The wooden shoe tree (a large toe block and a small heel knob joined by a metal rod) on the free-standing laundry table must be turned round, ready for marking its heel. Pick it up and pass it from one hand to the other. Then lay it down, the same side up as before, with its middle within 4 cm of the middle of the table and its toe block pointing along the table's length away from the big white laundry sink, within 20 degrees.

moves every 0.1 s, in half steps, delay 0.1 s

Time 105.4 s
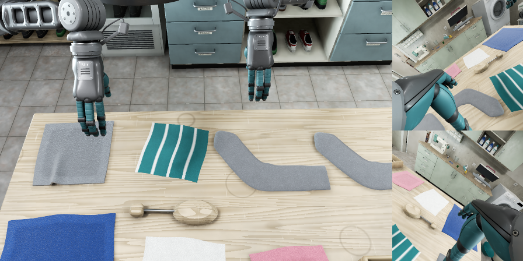C553 R442654384500600500502500400096t515488623i521606624m504606625r487607622e366632453 L535666421500600500499500600096t515512623i521394624m504394625r487393622e583656513

hold
B500505502
B500519505
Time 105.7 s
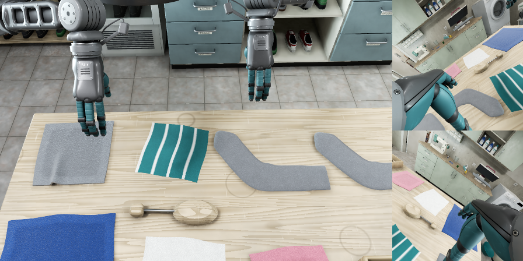C553 R442654384500600500502500400096t515488623i521606624m504606625r487607622e366632453 L535666421500600500499500600096t515512623i521394624m504394625r487393622e583656513

B500534509
B500543512
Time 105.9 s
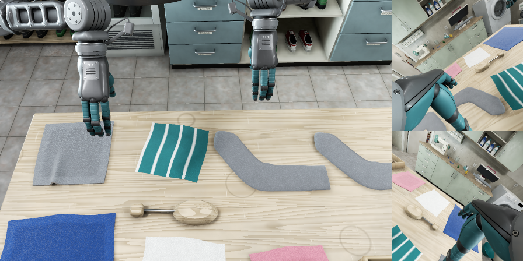C553 R448654384500600500503500400096t515488623i521606624m504606625r487607622e370632452 L540667422500600500498500600096t515512623i521394624m504394625r487393622e586656514

B501540512
B501528508
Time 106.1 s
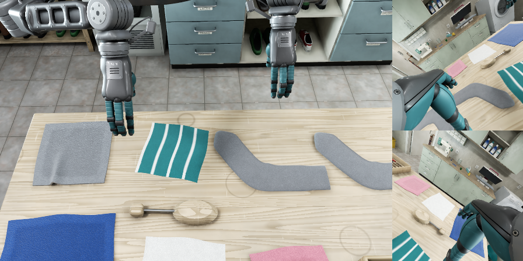C553 R461654384501600500505500400096t515488623i521606624m504606625r487607622e380632451 L553666424500600500496500600096t515512623i521394624m504394625r487393622e596656517

hold
hold
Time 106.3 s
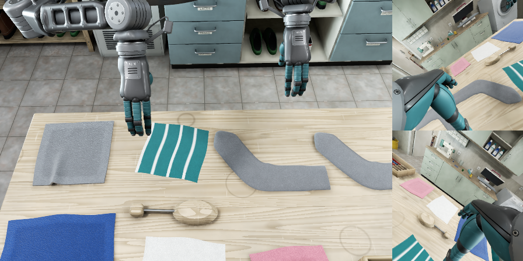C553 R468654384501600500506500400096t515488623i521606624m504606625r487607622e388632450 L560666425500600500495500600096t515512623i521394624m504394625r487393622e603656519

hold
hold
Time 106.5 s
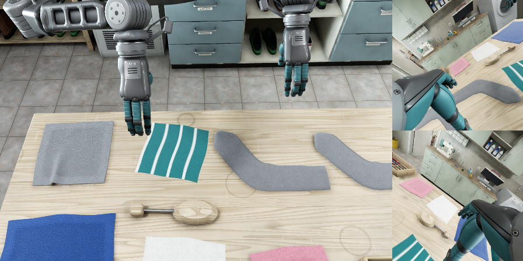C553 R467654384500600500505500400096t515488623i521606624m504606625r487607622e389632450 L558666425500600500495500600096t515512623i521394624m504394625r487393622e603656519

hold
hold
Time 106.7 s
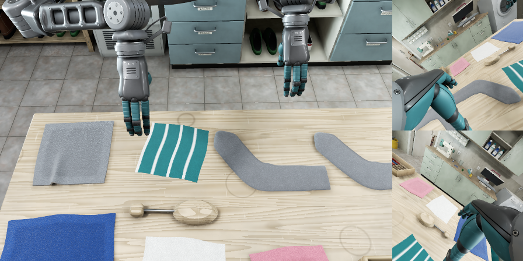C553 R467654384500600500505500400096t515488623i521606624m504606625r487607622e388632450 L558666425500600500495500600096t515512623i521394624m504394625r487393622e603656519

R494516485t500503501i500497501m500496500r500497500
R490534469500502500500t500512501i500488501m500488500r500488500
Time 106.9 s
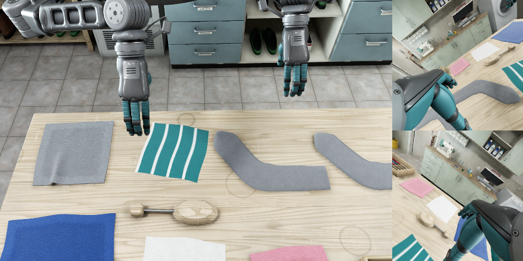C553 R467654384500600500506499400096t515488623i521606624m504606625r487607622e388632450 L558666425500600500495500600096t515512623i521394624m504394625r487393622e603656519

R483556454m500488500r500488500
R482568446500502500500t500512500i500489500m500488500r500489500
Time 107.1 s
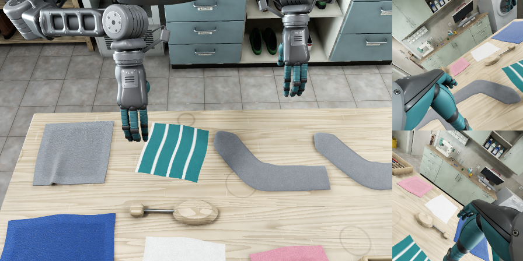C553 R465658380500600500505500400087t515496625i521597626m504598625r488598622e388634450 L558666425500600500495500600096t515512623i521394624m504394625r487393622e603656519

R480578442500504500500t500503500i500499500m500499500
R480580444t500516501i500491501m500494500r500494500
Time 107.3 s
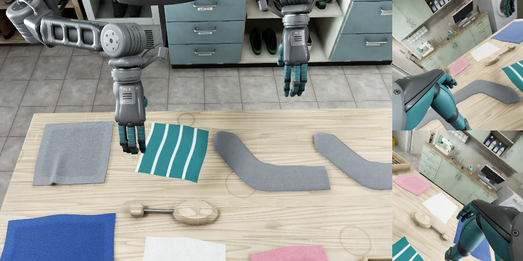C553 R463666374500600500504500400075t515502624i521591626m504592625r488592622e389637450 L558666425500600500495500600096t515512623i521394624m504394625r487393622e603656519

R480584446500504500500t500505500i500498500m500499500
R483584450t501517499i500491500m500494500
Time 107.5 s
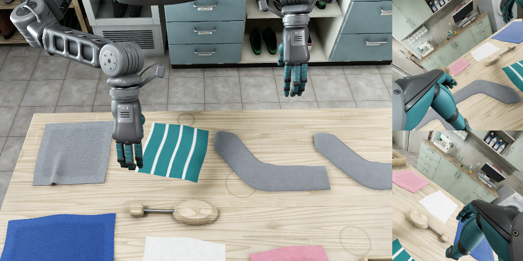C553 R461675368500600500503500400065t515509625i521588626m504590625r488589622e390640450 L558666425500600500495500600096t515512623i521394624m504394625r487393622e603656519

R485586454498504500500t500496499i500500499m500498500
R486588458
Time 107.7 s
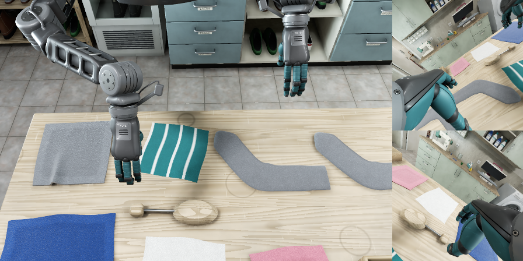C553 R460683363500600500501500400056t516515625i521585626m504588625r488588622e392643449 L558666425500600500495500600096t515512623i521394624m504394625r487393622e603656519

R486590462498504500500
R487590467500504500500
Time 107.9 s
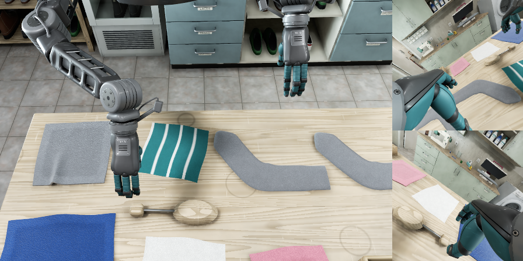C553 R458693359500600500500500400064t515509624i521587625m504587625r488588622e395647450 L558666425500600500495500600096t515512623i521394624m504394625r487393622e603656519

R492582475
R495572482
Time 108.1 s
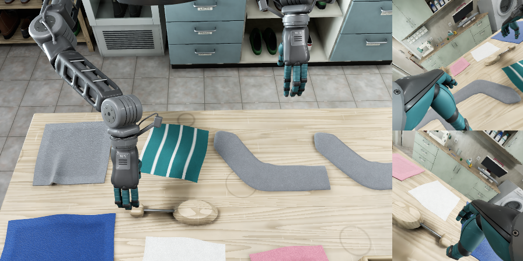C553 R457702355500600501499501400065t515507624i521587625m504587625r488588622e398650450 L558666425500600500495500600096t515512623i521394624m504394625r487393622e603656519

R497556490
R497538496
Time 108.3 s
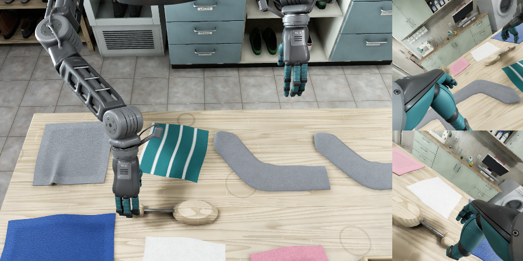C553 R456710354500600501499501400066t515507624i521587625m504587625r488588622e401653450 L558666425500600500495500600096t515512623i521394624m504394625r487393622e603656519

R500520498
hold
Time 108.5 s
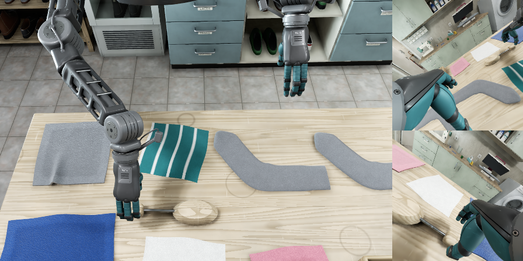C553 R456713353500600500499500400066t515507624i521587625m504587625r488588622e402655451 L558666425500600500495500600096t515512623i521394624m504394625r487393622e603656519

hold
hold
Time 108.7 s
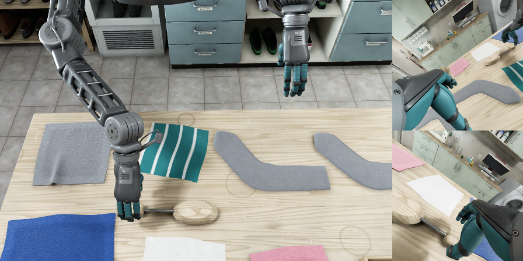C553 R456713353500600500499500400066t515507624i521587625m504587625r488588622e402655451 L558666425500600500495500600096t515512623i521394624m504394625r487393622e603656519

hold
hold
R498500500
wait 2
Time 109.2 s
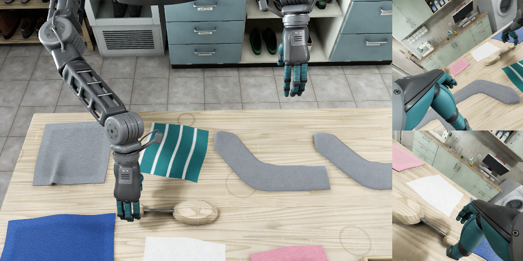C553 R456713353500600500499500400066t515507624i521587625m504587625r488588622e402655451 L558666425500600500495500600096t515512623i521394624m504394625r487393622e603656519

R500500500
hold
R500502498t500506500i500494500m500495500r500495500
R498520498
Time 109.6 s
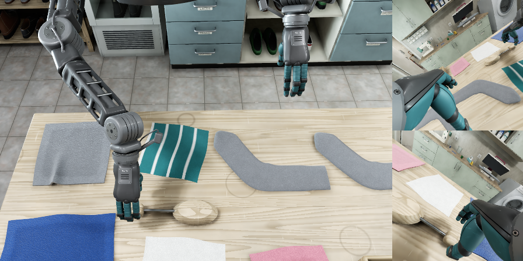C553 R456713353500600500499500400065t515507624i521587625m504587625r488588622e402655451 L558666425500600500495500600096t515512623i521394624m504394625r487393622e603656519

R497538496i500494500m500495500r500495500
R498546498t500505500i500495500m500495500r500495500
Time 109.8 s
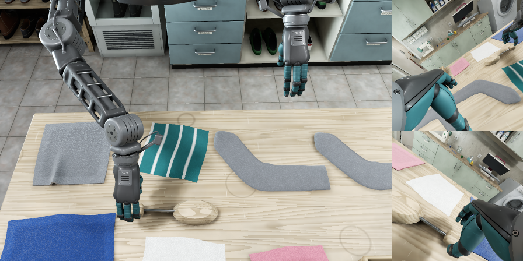C553 R456716353500600500498500400056t515512624i521582625m504583625r488583622e402656451 L558666425500600500495500600096t515512623i521394624m504394625r487393622e603656519

R500542498t500504500i500495500m500495500r500495500
R500532498t500504500i500495500m500495500r500495500
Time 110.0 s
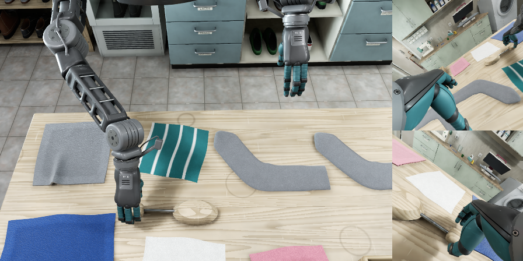C553 R456721353500600500499500400051t515514624i521579625m504580625r488580622e404658451 L558666425500600500495500600096t515512623i521394624m504394625r487393622e603656519

R500520500t500504500i500495500m500495500r500495500
R500510500t500504500i500495500m500495500r500495500
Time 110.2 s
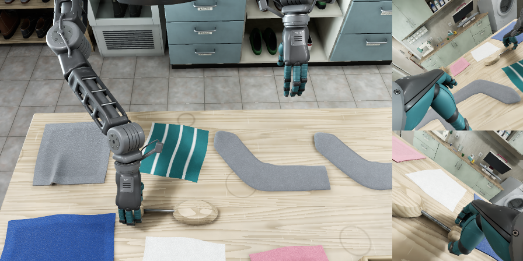C553 R455724353500600500498500400045t515516624i521576625m504577625r488577622e406659452 L558666425500600500495500600096t515512623i521394624m504394625r487393622e603656519

Rt500504500i500495500m500495500r500495500
Rt500504500i500496500m500495500r500495500
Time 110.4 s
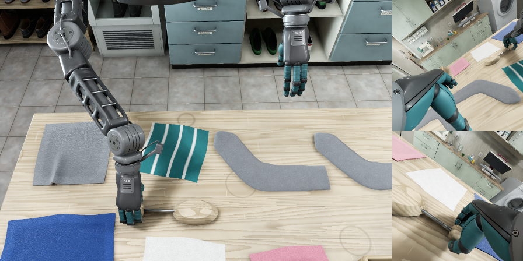C553 R455724353500600500498500400040t515519624i521572625m504574625r488574622e406660452 L558666425500600500495500600096t515512623i521394624m504394625r487393622e603656519

Rt500504500i500496500m500495500r500495500
Rt500504500i500495500m500495500r500495500
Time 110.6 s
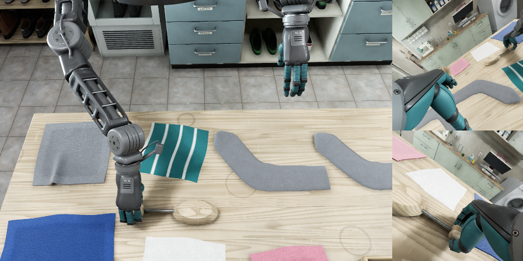C553 R455724353500600500499500400035t515521624i521570625m504571625r488571622e406660452 L558666425500600500495500600096t515512623i521394624m504394625r487393622e603656519

Rt500499500i500501500m500494500r500495500
Rt500506499i500498499m500499499r500495500
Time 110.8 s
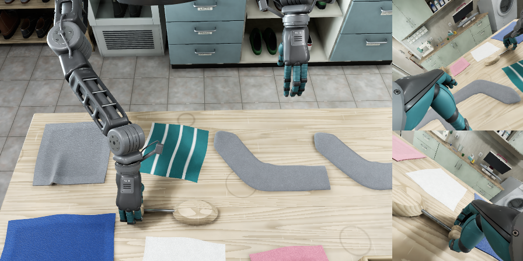C553 R455724353500600500499500400033t515520625i521569626m504569626r488568622e406660452 L558666425500600500495500600096t515512623i521394624m504394625r487393622e603656519

Rt501513498i500495499m500499499r500498499
Rt501519496i500492498m500498498r500498499
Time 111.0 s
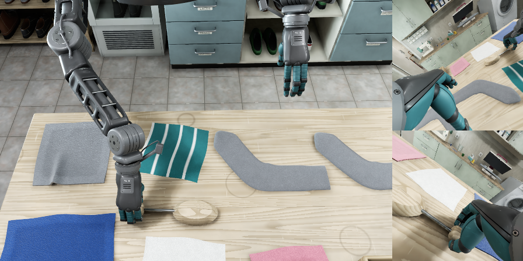C553 R455724353500600500499500400033t515520624i521568625m504568626r487567622e406660452 L558666425500600500495500600096t515512623i521394624m504394625r487393622e603656519

Rt501517496
R500496500t501517496i500491498m500495498 L499500496500500502500
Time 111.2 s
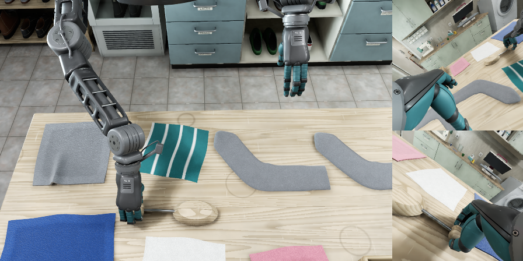C553 R455724353500600500499500400032t515522624i521568625m504569625r487568622e406660452 L558666425500600500495500600096t515512623i521394624m504394625r487393622e603656519

R502482500m500495499 L502504473500500512500
R506462499 L502510445499502524500
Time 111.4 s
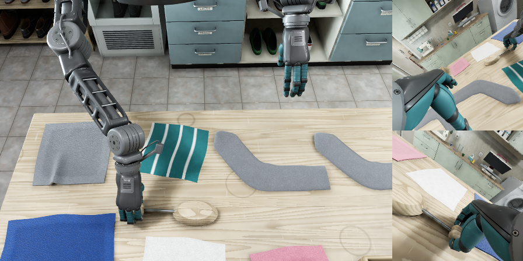C553 R455724353500600500499500400031t516522624i521568625m504568625r487568622e406660452 L558666424499600500495500600096t515512623i521394624m504394625r487393622e603656519

R514438498e497482494 L499514425499502533500
R522422499 L497514420497502537500
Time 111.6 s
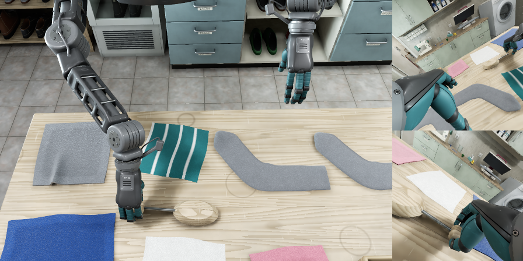C553 R456719353500600500499500400031t516522624i521568625m504568625r487567622e405658451 L558668418488599500496500600096t515512623i521394624m504394625r487393622e601659516

R532412499 L494516418497502537500
R542410498 L490518419499502536500
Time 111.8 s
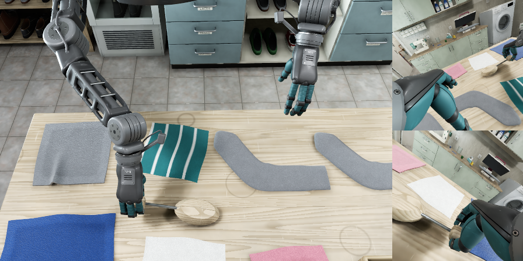C553 R459711353500600500498500400031t516522624i521568625m504568625r487567622e405656451 L557669409475597499497500600096t515512623i521394624m504394625r487393622e598664511

R552412497 L485516419499502538500
R558418498 L481516422499502538500
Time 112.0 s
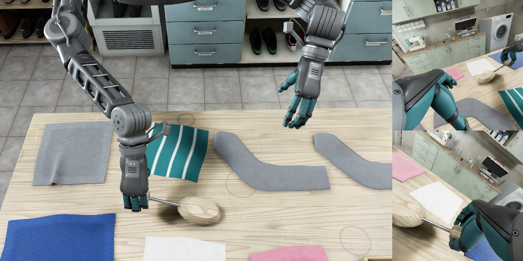C553 R464701352500600500499500400031t516522624i521569625m504568625r487567622e408651450 L555671401462592500498500600096t515512623i521394624m504394625r487393622e594668505

R561422499 L477518424499502536500
R557422502498502500500 L473518427499502536500
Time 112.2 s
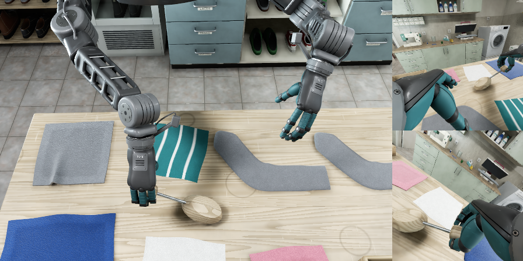C553 R470693352500600500499500400031t516522624i521569625m504568625r487567622e414647450 L553672393449586500499499600096t515512623i521394624m504394625r487393622e589671499

R542414508 L468518428497502539500
R525406519 L464518430499502538500
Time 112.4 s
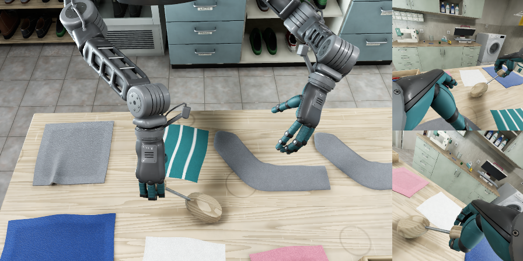C553 R476685353500600500498500400031t516522624i521569625m504568625r487567622e421642451 L550674385438578501500499600096t515512623i521394624m504394625r487393622e584673493

R519408532e477442495 L460518431499500536500
R522416541t499516496i499490497 L456518433499500536500
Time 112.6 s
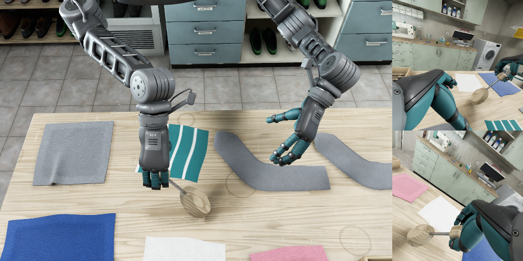C553 R478675355500600499498499400031t516522624i521569625m504568625r487567622e423637451 L545675378427569501502500600096t515512623i521394624m504394625r487393622e578675487

R524434543 L457518441501502534500
R521450537 L461516451500502528500
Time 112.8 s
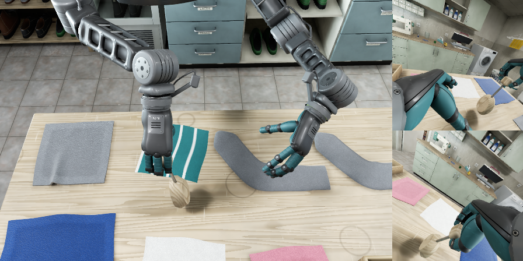C553 R480667360500600499498499400031t515522624i521568625m504568625r487566621e419631451 L540677371419558502502500600096t515512623i521394624m504394625r487393622e572676482

R518466528 L471510464499500520500
R511478521 L479508477500500514500
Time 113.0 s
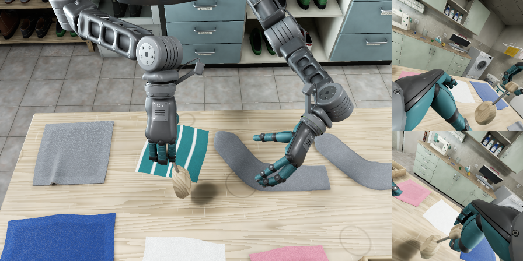C553 R483662363500600499498499400031t514522624i521568625m504568625r487566621e418628451 L536678366413550502503500600096t515512623i521394624m504394625r487393622e566675477

R506490511 L488504488501500508500
Rt502517497
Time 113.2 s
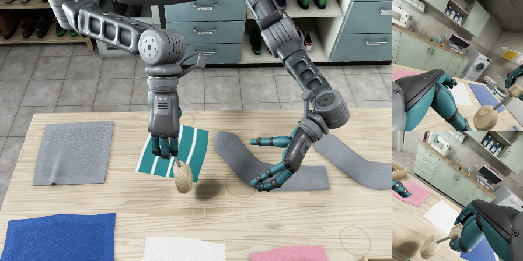C553 R484660365500600499498499400031t514522624i521568625m504568625r487566621e417627451 L534678364411546503503500600096t515512623i521394624m504394625r487393622e563674474

hold
hold
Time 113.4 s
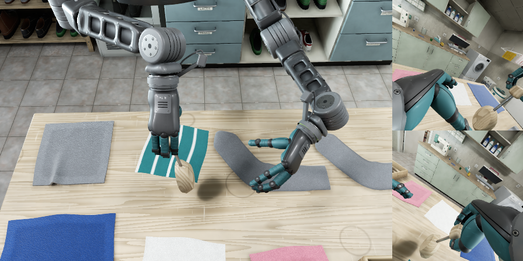C553 R484660365500600499498499400031t514522624i521568625m504568625r487566621e417627451 L534678364411545503503500600096t515512623i521394624m504394625r487393622e563674474

hold
hold
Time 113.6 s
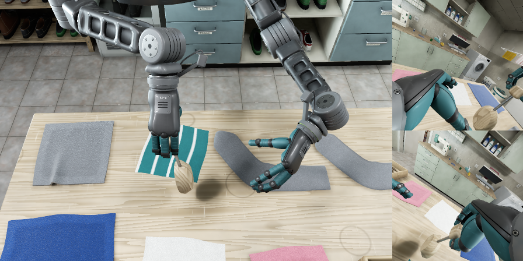C553 R484660365500600499498499400031t514522625i521568625m504568625r487566621e417627451 L534678364411546503503500600096t515512623i521394624m504394625r487393622e563674474

L477522505499498510500
L449544511499494518500
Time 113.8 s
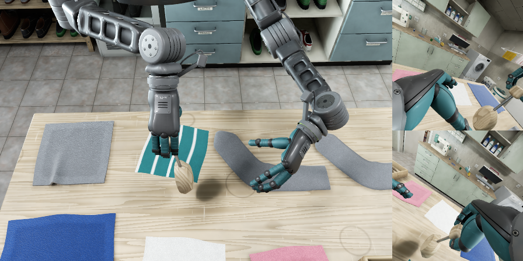C553 R484660365500600499498499400031t515522625i521568625m504568625r487566621e417627451 L534678364411545502503500600096t515512623i521394624m504394625r487393622e563674474

L421560515500494526500
L411556513500494528500
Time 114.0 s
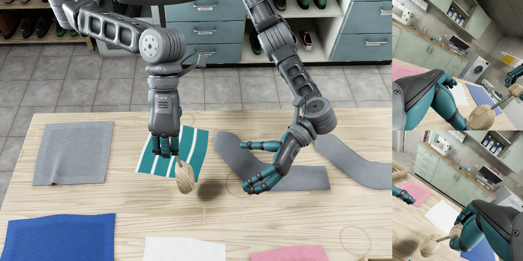C553 R484660365500600500498500400031t515522625i521568625m504568625r487566621e417627451 L527684365408538500500501600096t515512623i521394624m504394625r487393622e561680477

L404550508498492529500
L400544506498492527500
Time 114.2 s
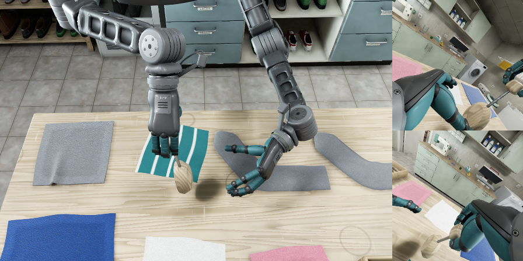C553 R484660365500600499498499400031t515522625i521568625m504568625r487566621e417627451 L517689366404528498498500600096t515512623i521394624m504394625r487393622e556687480

L397536502499496518500
L399528498e456520502
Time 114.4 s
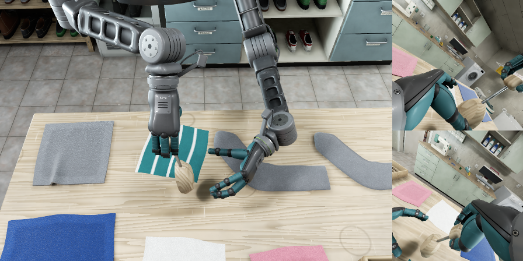C553 R484660365500600500498500400031t515522625i521568625m504568625r487566621e417627451 L507694367402519495495501600096t515512623i521394624m504394625r487393622e550693482

L409520497
L425518499
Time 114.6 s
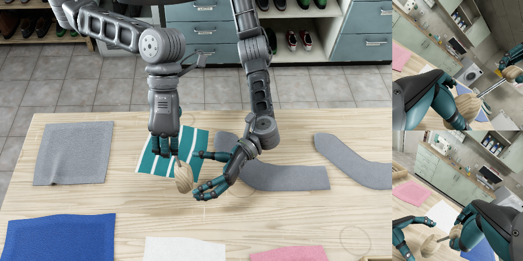C553 R484660365500600499498499400031t515522625i521568625m504568625r487566621e417627451 L496696366402518495495501600096t515512623i521394624m504394625r487393622e545695483

R500498500 L445512500
L464508499
